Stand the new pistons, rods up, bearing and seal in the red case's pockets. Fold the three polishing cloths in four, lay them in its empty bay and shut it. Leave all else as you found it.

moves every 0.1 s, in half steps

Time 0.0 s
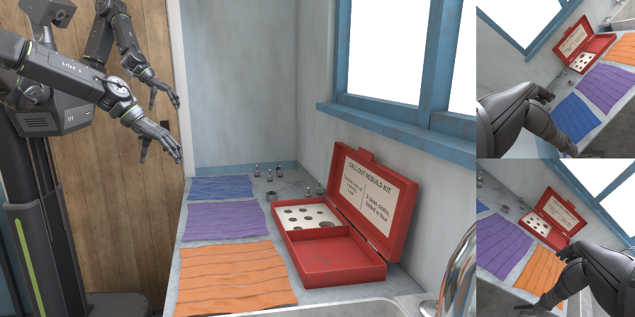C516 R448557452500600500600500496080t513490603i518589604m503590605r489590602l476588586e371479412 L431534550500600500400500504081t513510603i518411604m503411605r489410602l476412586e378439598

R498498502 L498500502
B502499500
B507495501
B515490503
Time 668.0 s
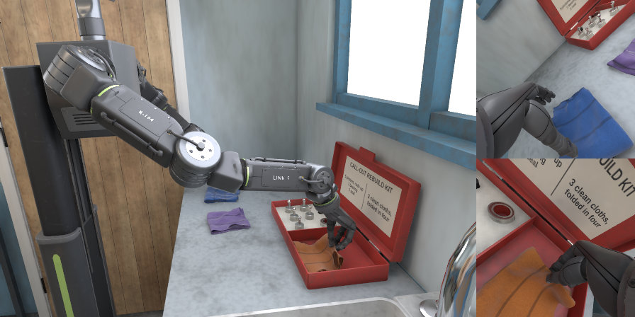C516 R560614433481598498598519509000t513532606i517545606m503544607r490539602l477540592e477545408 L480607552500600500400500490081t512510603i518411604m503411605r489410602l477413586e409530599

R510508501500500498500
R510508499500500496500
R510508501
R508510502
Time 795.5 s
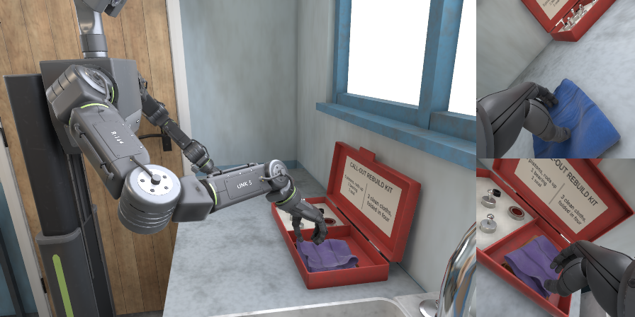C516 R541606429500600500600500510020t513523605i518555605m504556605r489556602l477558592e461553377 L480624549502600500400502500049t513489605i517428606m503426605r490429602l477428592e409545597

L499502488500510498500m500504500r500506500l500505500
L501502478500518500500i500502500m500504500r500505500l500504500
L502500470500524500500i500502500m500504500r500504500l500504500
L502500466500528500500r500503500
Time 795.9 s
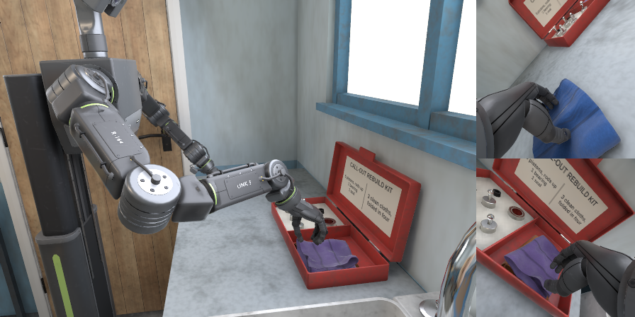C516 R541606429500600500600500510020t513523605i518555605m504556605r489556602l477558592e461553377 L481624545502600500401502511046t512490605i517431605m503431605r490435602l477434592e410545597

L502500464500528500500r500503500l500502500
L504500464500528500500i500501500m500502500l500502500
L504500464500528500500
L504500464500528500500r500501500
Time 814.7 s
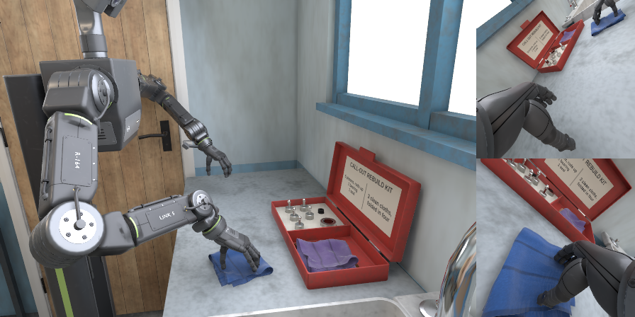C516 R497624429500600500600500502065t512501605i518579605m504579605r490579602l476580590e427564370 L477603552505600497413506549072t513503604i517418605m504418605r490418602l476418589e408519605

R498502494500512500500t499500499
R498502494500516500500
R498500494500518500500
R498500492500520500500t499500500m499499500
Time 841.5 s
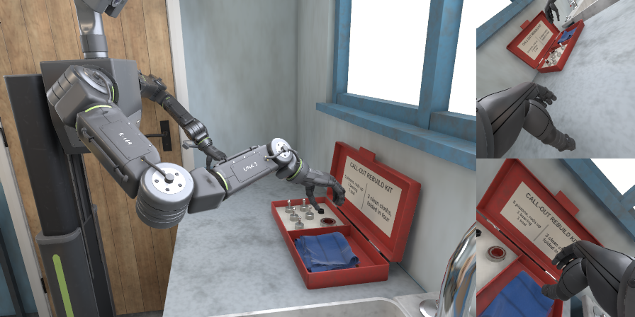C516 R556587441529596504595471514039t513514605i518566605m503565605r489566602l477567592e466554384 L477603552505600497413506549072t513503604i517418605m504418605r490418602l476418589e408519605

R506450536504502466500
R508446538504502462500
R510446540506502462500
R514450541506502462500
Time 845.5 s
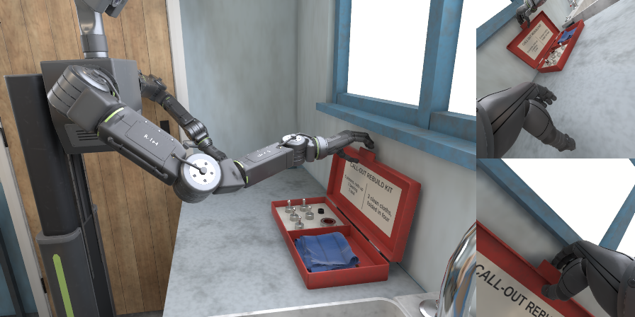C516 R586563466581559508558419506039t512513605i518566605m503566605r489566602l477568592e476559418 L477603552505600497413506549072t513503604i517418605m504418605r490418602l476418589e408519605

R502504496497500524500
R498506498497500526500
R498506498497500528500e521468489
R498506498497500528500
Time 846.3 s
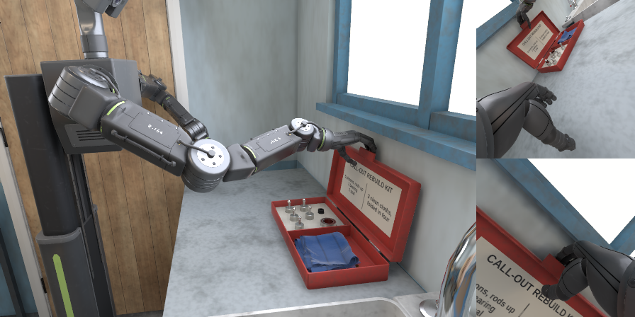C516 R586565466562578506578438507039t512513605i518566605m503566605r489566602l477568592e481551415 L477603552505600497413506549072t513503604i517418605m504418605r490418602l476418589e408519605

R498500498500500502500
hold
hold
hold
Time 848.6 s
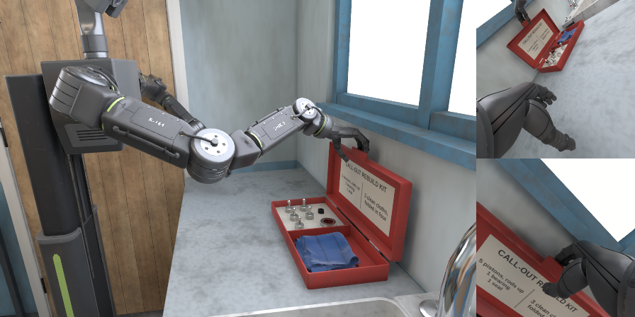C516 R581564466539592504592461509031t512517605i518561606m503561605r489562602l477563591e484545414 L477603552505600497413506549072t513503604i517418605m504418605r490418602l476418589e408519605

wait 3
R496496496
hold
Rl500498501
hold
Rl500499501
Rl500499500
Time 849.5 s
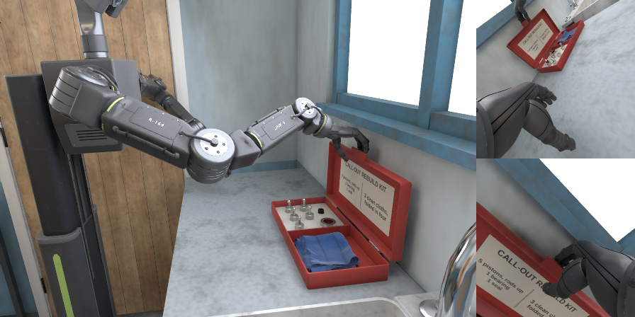C516 R580563466539592504592461509031t512517605i518561606m503561605r489562602l477563592e484545413 L477603552505600497413506549072t513503604i517418605m504418605r490418602l476418589e408519605

hold
R496498498500500502500t500501500i500498500m500499500r500498500l500498500
R494496498500500508500l500497500
R490494499499500512500t501503500i500497500r500497500l500500499
R488494499499500514500t501509498i500495499m500498499
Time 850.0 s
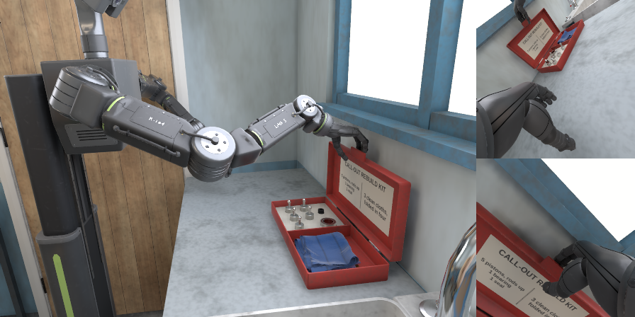C516 R580563466535594503593465509027t513520605i518559606m503560605r489559602l477563591e485544414 L477603552505600497413506549072t513503604i517418605m504418605r490418602l476418589e408519605

R486494497499500516500t502518495i500490497m500495498r500497500l500499500
R486494497499500514500t502525491i499486496m500492498r500494500l500498500
R484492497499500514500
R484492497499500514500t502516492i500490496m500495498l500498500e508482500
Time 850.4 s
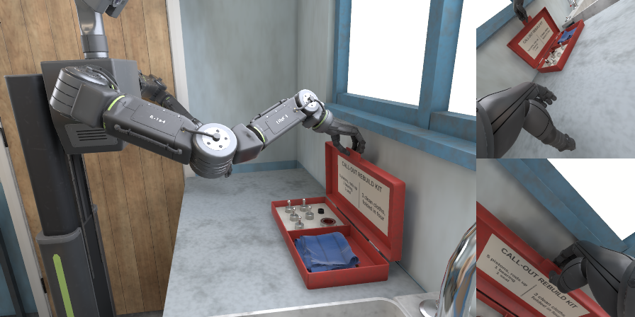C516 R577563466527596503596473509001t514538599i517552604m503553603r489554603l477561591e486543414 L477603552505600497413506549072t513503604i517418605m504418605r490418602l476418589e408519605

R482492495499500512500i500487495m500496499l500498500
R480492495498500508500t502514494i500485495m501494499r500498500
R478492495500500506500t502515493i499484494m501494499r500495500l500498500
R478494495i499484494m500494498r500494500
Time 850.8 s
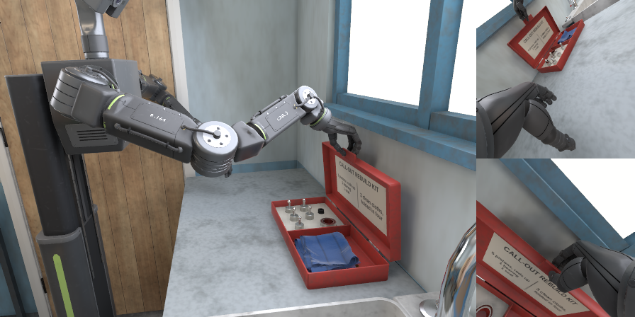C516 R574562465521598502597478509001t514537601i518550604m504551604r489552603l477559591e486541413 L477603552505600497413506549072t513503604i517418605m504418605r490418602l476418589e408519605

R478496495t501513495i499488496m500495499r500495498
R474496495500500496500t501508497i499491497m500497499
R472498495500500494500t500504499i499494498m500499500r500497499
R468500496502500492500t500501500i500496499m500500501r500499500
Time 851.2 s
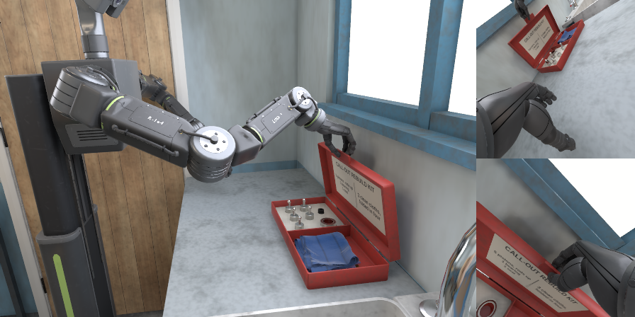C516 R571562465523597502597477510002t514535602i517550605m504551604r489550602l477558591e485543410 L477603552505600497413506549072t513503604i517418605m504418605r490418602l476418589e408519605

R468502494502500492500t500499500i500497499m500501500
R468504494501500490500m500499500
R468506494501500488500t500499500i500498500
R466508494501500486500t500499500i500499500r501498499
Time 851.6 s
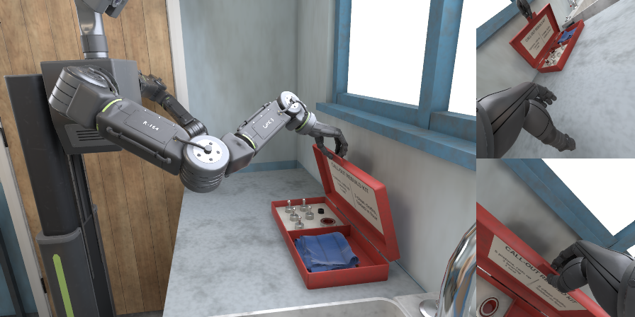C516 R566563464530595503595470509005t514532603i517549605m503550605r489550603l477558591e482547406 L477603552505600497413506549072t513503604i517418605m504418605r490418602l476418589e408519605

R466510494501500486500t499498501
R466510494501500486500m500501500
R468512494501500486500t499498501r499500500
R468512494503500484500t500497500i500503500r500504500
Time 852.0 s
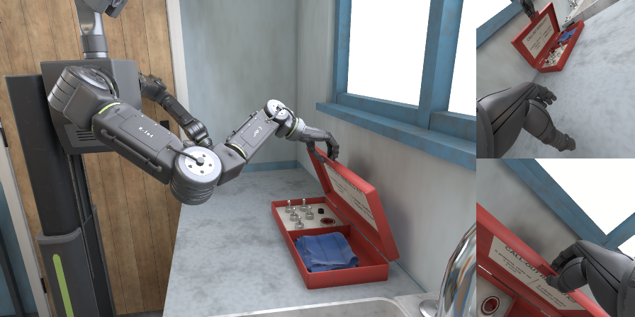C516 R560565464538593503592462509007t513530604i517549605m503551605r489549602l477558591e477552402 L477603552505600497413506549072t513503604i517418605m504418605r490418602l476418589e408519605

R468512496503500484500
R470512496501500486500t500497501i500503501m500501501l500496500
R474510495501500486500t500498501
R478508495501500488500
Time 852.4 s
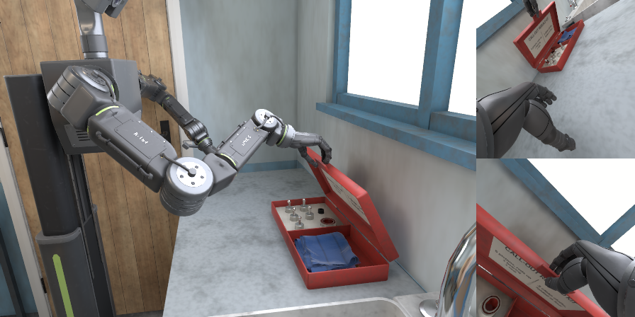C516 R556567463546589504588454509013t513526605i517552606m503552605r490553602l477555591e473556399 L477603552505600497413506549072t513503604i517418605m504418605r490418602l476418589e408519605

R482506497
hold
hold
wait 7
R500500498t500501499
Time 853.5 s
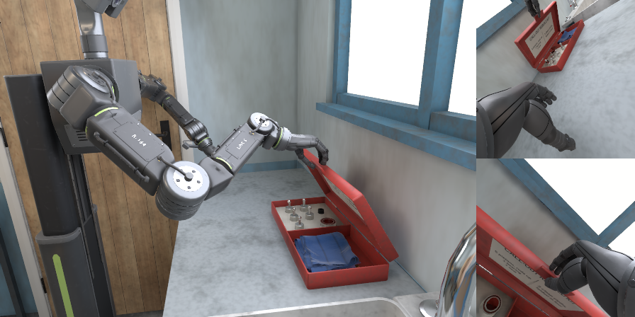C516 R554568463548588505587452508013t513526604i517552606m503552606r490553602l477554591e471558397 L477603552505600497413506549072t513503604i517418605m504418605r490418602l476418589e408519605

hold
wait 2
R494500498500500496500
R488502497502500492500
R482508495501500488500t500502500e483510489
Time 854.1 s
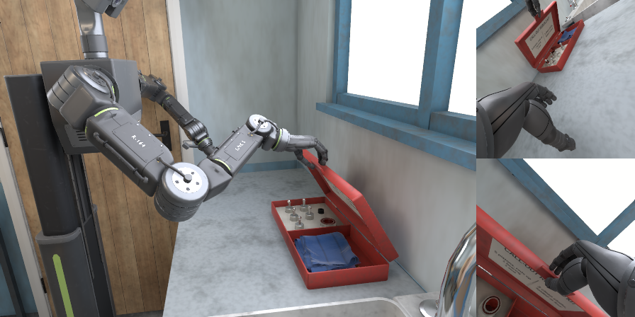C516 R554568463550586505586450508013t513526604i517552606m503552606r490553602l477554591e470558397 L477603552505600497413506549072t513503604i517418605m504418605r490418602l476418589e408519605

R476512495501500486500t500501501e479512487
R474514495501500484500
R470518496501500484500
R468520496503500482500
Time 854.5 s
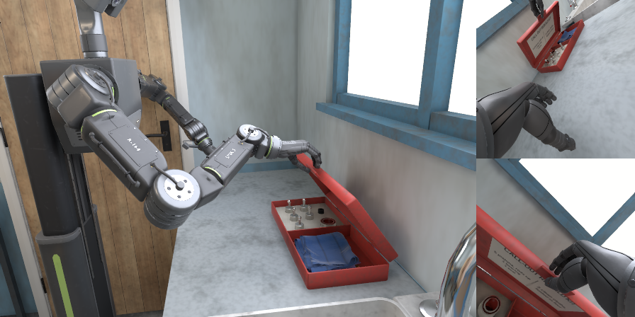C516 R550571463558581505581442508013t512526605i517552606m503552606r490553602l477554591e466561395 L477603552505600497413506549072t513503604i517418605m504418605r490418602l476418589e408519605

R468522496503500482500
R466524496503500482500t500500499
R468524494501500482500
R468526494501500482500
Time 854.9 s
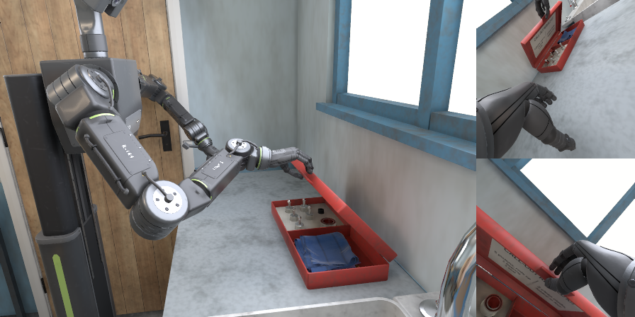C516 R545574462565576506575434507014t512525605i517552606m503552606r490553602l477554591e460566393 L477603552505600497413506549072t513503604i517418605m504418605r490418602l476418589e408519605

R468526496501500484500
R470528496503500484500
R470528496503500484500t500502500
R472530495501500486500e472516493
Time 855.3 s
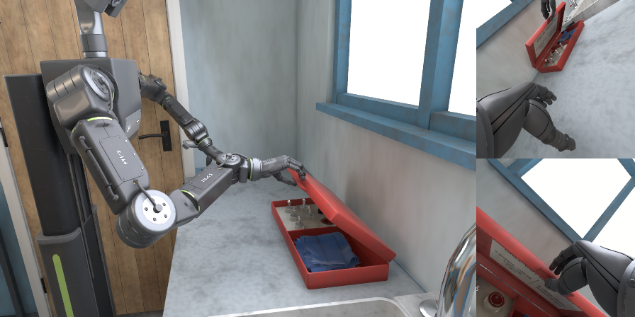C516 R540579462573568507568427506014t512525605i517552606m503552606r490553602l477554591e453569392 L477603552505600497413506549072t513503604i517418605m504418605r490418602l476418589e408519605

R472530495501500486500t501503499e474514495
R474530495501500486500
R476530495501500486500t501503499
R476532495501500488500
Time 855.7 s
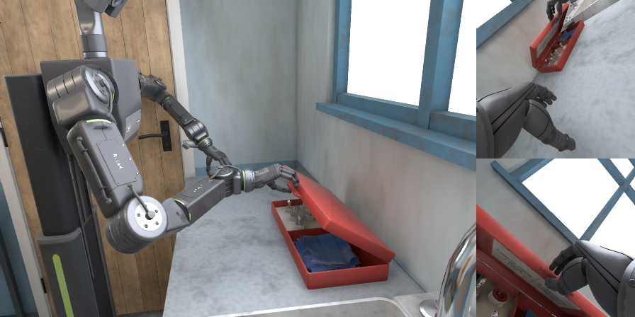C516 R536584461578562507561421506013t513526604i517552606m503552606r490553602l477554591e449572391 L477603552505600497413506549072t513503604i517418605m504418605r490418602l476418589e408519605

R476532497501500490500
R478532497501500490500
R478534497501500490500t500503500
R480532495501500490500
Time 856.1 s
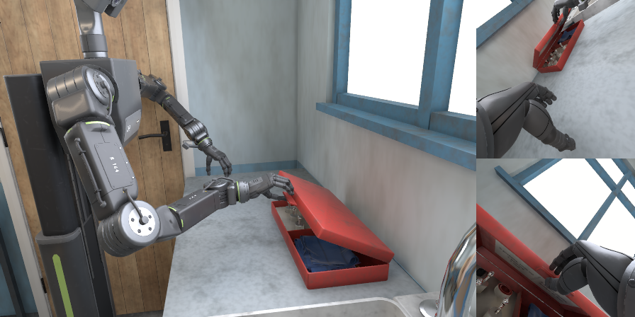C516 R532590461582557508557418506013t513526604i517552606m503552606r490553602l477554591e444574392 L477603552505600497413506549072t513503604i517418605m504418605r490418602l476418589e408519605

R482530495502500492500
R484528497502500492500
R486526497
R488522499502500494500
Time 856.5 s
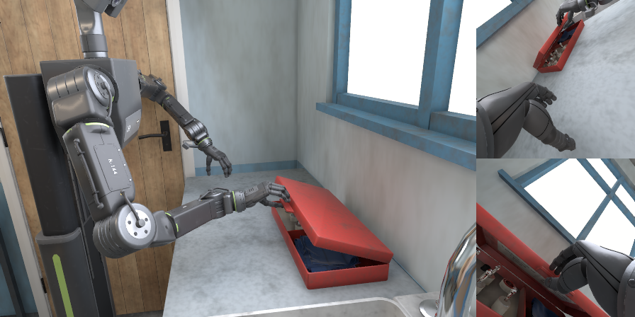C516 R530595461584553508553415505013t513526605i517552606m503552606r490553602l477554591e442576392 L477603552505600497413506549072t513503604i517418605m504418605r490418602l476418589e408519605

R492516498
R494508498t500503499
hold
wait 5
R498502498t500501499i500501500m500502500r500501500l500502500
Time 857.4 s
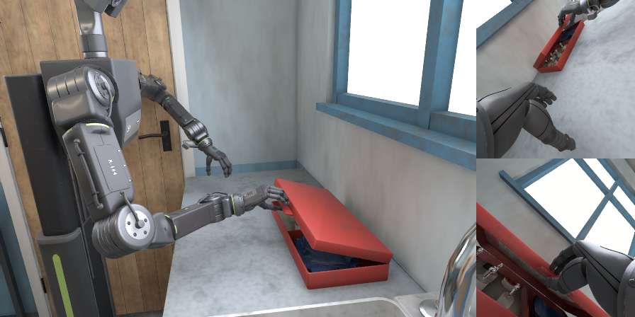C516 R529597461585552508552415505013t513527604i517552606m503552606r490553602l477554591e441576393 L477603552505600497413506549072t513503604i517418605m504418605r490418602l476418589e408519605

R498504498498500500500t500500499i500502500r500502500
R498508498t500498500i500503500m500503500r500503500l500503500
R498510498500500498500t500499500
R496514498502500496500t500496500i500504500m500504500r500504500l500504500
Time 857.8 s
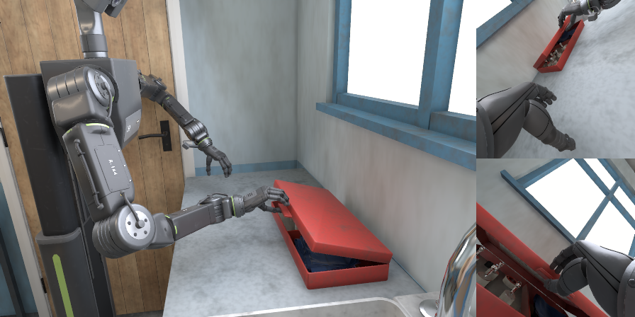C516 R529598461585552508552415505019t513523605i517555606m503555606r490556602l477557591e441576393 L477603552505600497413506549072t513503604i517418605m504418605r490418602l476418589e408519605

R496516498502500494500t500499499i500502500m500502500r500502500l500502500
R496516498t500496499i500505500m500504500r500504500l500505500
R496518498500500496500t500499499i500503500m500502500r500502500l500502500
R496518498t500496499i500505500m500507500r500505500l500505500
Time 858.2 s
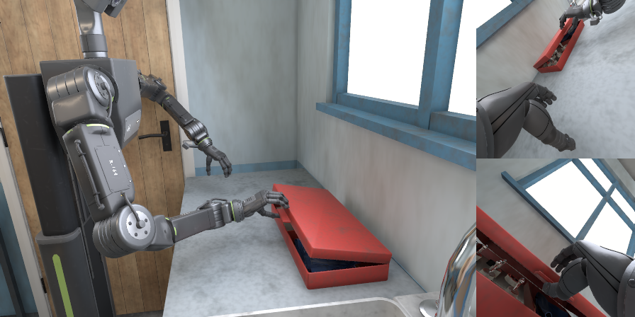C516 R529601461587549508549413505029t513517604i518559606m503558605r490559602l477561591e441577395 L477603552505600497413506549072t513503604i517418605m504418605r490418602l476418589e408519605

R496518498500500496500i500503500m500504500r500503500l500503500
R496516498t500497500i500504500m500505500r500505500l500505500
R496516498t500498500i500503500
R496518498500500498500i500503500m500503500r500503500l500503500
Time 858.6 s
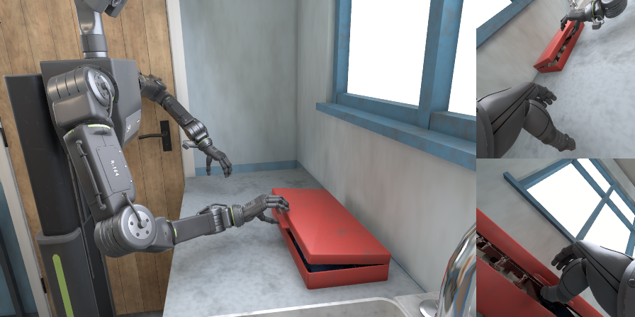C516 R529604461587548508548412505040t512511604i518564606m503564605r490565602l477566592e441578396 L477603552505600497413506549072t513503604i517418605m504418605r490418602l476418589e408519605

R498518498
R498516498502500498500t500502500
R498516498t500503501
R498514498t500504501
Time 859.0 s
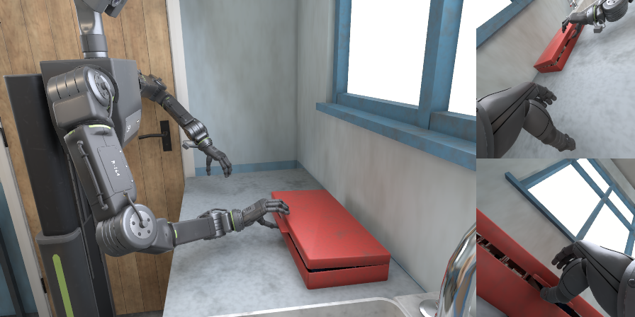C516 R529607461588547509547412505044t512509604i518565606m503566605r490566602l477568592e441578398 L477603552505600497413506549072t513503604i517418605m504418605r490418602l476418589e408519605

R498514498t500505500
R498512498t500506500
R498512498
R498512498t501505500
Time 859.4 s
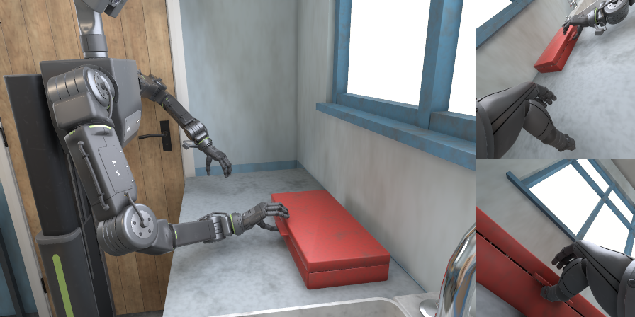C516 R528610461588547509547412504041t512511605i518565606m503566605r490566602l477568592e441579399 L477603552505600497413506549072t513503604i517418605m504418605r490418602l476418589e408519605

R500512498t501505500
R500510498
R498508498
R498504498t500499500
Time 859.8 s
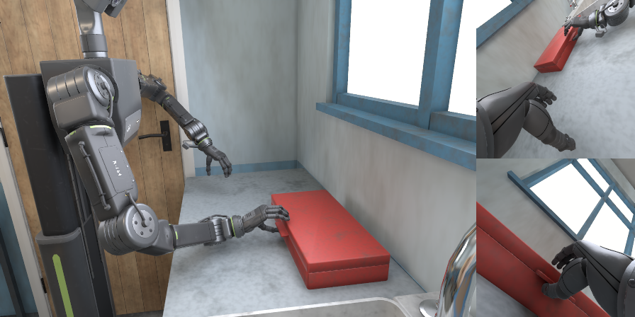C516 R529612461588547509547412504037t513516605i518565606m503566605r490566602l477568592e441579400 L477603552505600497413506549072t513503604i517418605m504418605r490418602l476418589e408519605

Rt499498500
Rt499497500
hold
Rt500499500
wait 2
R500498498499500510500e506496492
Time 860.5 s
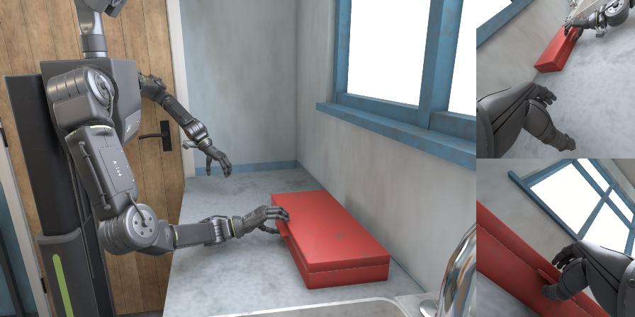C516 R529612461588547509547412504040t512513605i518565606m503566605r490566602l477568592e441579400 L477603552505600497413506549072t513503604i517418605m504418605r490418602l476418589e408519605

R502496498497500518500
R504496500497500520500
R502496500499500516500
R500500498499500510500
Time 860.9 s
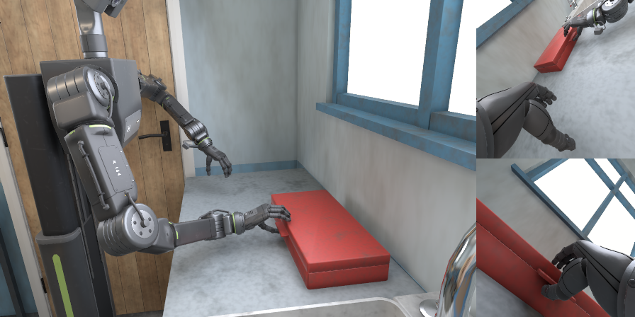C516 R529612461583556508555417506040t512513605i518566606m503566605r490566602l477568592e441578398 L477603552505600497413506549072t513503604i517418605m504418605r490418602l476418589e408519605

hold
R500504498
R500504498
R500506498m500499500
